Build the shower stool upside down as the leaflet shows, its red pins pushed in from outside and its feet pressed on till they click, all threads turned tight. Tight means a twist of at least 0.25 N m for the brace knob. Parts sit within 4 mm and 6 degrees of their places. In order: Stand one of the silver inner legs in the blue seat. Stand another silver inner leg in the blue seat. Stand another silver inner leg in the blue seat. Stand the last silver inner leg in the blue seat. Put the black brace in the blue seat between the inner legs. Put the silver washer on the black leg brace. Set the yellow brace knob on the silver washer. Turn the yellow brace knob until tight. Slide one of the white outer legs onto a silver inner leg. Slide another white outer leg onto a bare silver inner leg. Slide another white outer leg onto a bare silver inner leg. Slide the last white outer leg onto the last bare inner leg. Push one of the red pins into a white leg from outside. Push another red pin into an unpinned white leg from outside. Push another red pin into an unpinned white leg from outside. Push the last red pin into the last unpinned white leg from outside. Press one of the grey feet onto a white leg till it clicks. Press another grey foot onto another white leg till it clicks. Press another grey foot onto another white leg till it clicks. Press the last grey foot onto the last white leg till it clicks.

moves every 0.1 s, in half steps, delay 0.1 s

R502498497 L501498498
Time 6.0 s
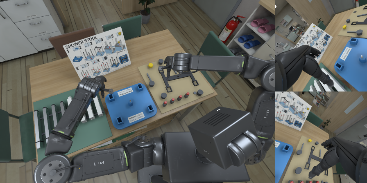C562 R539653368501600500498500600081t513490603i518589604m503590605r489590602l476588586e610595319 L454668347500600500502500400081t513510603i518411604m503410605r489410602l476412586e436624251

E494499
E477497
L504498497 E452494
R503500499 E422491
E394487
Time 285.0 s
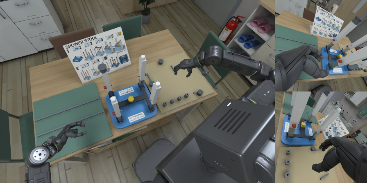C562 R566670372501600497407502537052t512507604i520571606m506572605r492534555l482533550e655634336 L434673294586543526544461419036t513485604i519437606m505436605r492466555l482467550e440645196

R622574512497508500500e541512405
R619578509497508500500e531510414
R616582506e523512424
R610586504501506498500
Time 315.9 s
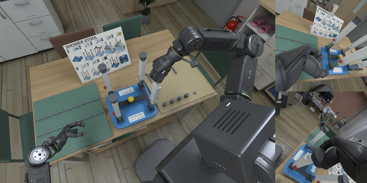C562 R523634341500600501407500465028t513518604i520559605m506558605r491535547l482535543e614611364 L434673294586543526544461419036t513485604i519437606m505436605r492466555l482467550e440644196

hold
R503500497
hold
hold
hold
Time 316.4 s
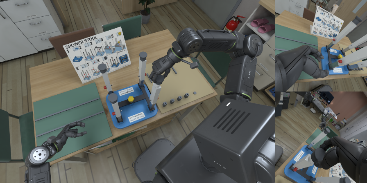C562 R523634341500600500407500463028t513518604i520559605m506558605r491535547l482535543e614611365 L434673294586543526544461419036t513485604i519437606m505436605r492466555l482467550e440644196

R503500500
R504500501
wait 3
R500514500498500499500t502519495i499490498m499492497r500501500
R498528499496500499500t503530489i498484496m499486495r500501501l500499501
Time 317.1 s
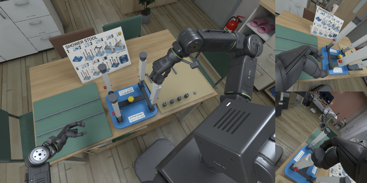C562 R523634341500600500407500463028t513518604i520559605m506558605r491535547l482535543e614611365 L434673294586543526544461419036t513485604i519437606m505436605r492466555l482467550e440644196

R498538499t504537484i497480494m499482493r500501500
R501536498i497480493
R503532500t504537484i497478493m500481492
R503530500500500500500t504537483l500501499
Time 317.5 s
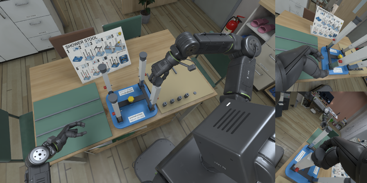C562 R522641341500600498407499463027t513519604i520559605m505558605r491536547l481535543e615614365 L434673294586543526544461419036t513485604i519437606m505436605r492466555l482467550e440644196

R503530500
R501528498
R503526500
R503522500
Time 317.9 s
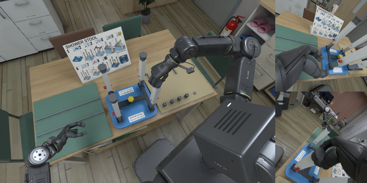C562 R522643341500600498407499464027t513519604i520559605m506558605r491536547l481535543e615615365 L434673294586543526544461419036t513485604i519437606m505436605r492466555l482467550e440644196

R504506501
R504492501
R504486501e497488497
R503484500
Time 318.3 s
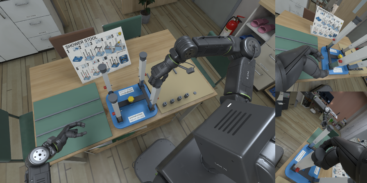C562 R522643341500600497407499464027t513519604i520559605m506558605r491536547l481536542e615615365 L434673294586543526544461419036t513485604i519437606m505436605r492466555l482467550e440645196

hold
hold
hold
hold
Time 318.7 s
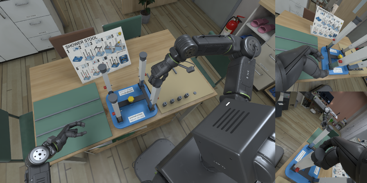C562 R522642341500600497407499463027t513519604i520559606m506558605r491536547l481536542e615614365 L434673294586543526544461419036t513485604i519437606m505436605r492466555l482467550e440644196

R503498500t502521494i499489497m499490496
R503502500t500499500i500499500m500499500
Ri500501500m500501500
Rt500499500i499502500m500502500
R501500498t500500499i499502500m500503500
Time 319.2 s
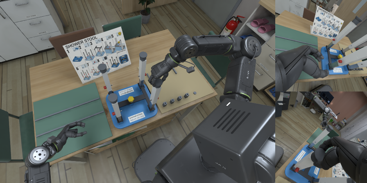C562 R522642341500600497407499464031t513516604i521560606m506558606r491536547l481536542e615614365 L434673294586543526544461419036t513485604i519437606m505436605r492466555l482467550e440644196

R501498498t500499500i500503500m500503500
R501496498t500493500i500508500m500508500r500498502l501499503
R503492500t500487500i500512500m500512500r500498503l500499503
R503472500t500491500i499509500r500499505
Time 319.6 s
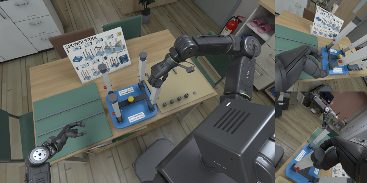C562 R522642341500600497407499463037t513514604i520564606m506563606r491536547l481535543e615614365 L434673294586543526544461419036t513485604i519437606m505436605r492466555l482467550e440644196

R504448495l501499504
R512426476r500500502l501499503
R520418457t500501500m499500499r500500502
R523432449l500500501e500464487
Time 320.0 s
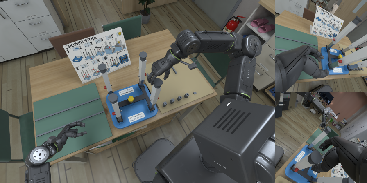C562 R523635340500600498407499463056t513505604i520573606m506573606r492534552l482534548e614612365 L434673294586543526544461419036t513485604i519437606m505436605r492466555l482467550e440644196

R522452454m499500500r500500502l500500501
R514472470l500500501
R508486484
Rr500500501
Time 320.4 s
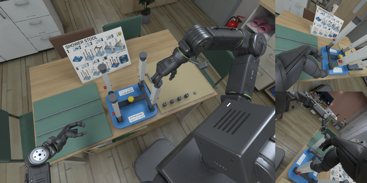C562 R526625332500600498407500464055t513506604i520573606m505573605r492534554l482534549e614607363 L434673294586543526544461419036t513485604i519437606m505436605r492466555l482467550e440644196

hold
hold
hold
hold
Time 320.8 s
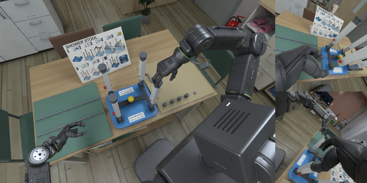C562 R526625332501600498407500463055t513506604i520573606m505573605r492534555l482534549e614606363 L434673294586543526544461419036t513485604i519437606m505436605r492466555l482467550e440644196

hold
hold
hold
hold
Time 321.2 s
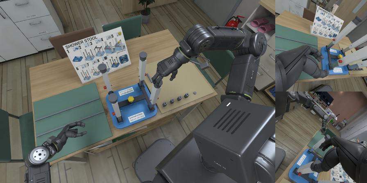C562 R526625332501600498407500463055t513506604i520573606m505573605r492534555l482534549e614606363 L434673294586543526544461419036t513485604i519437606m505436605r492466555l482467550e440644196

hold
hold
hold
hold
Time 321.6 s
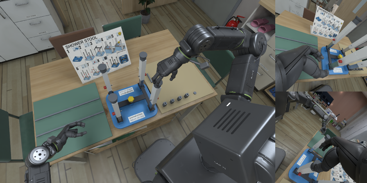C562 R526625332501600498407500463055t513506604i520573606m505573605r492534555l482534549e614606363 L434673294586543526544461419036t513485604i519437606m505436605r492466555l482467550e440644196

done
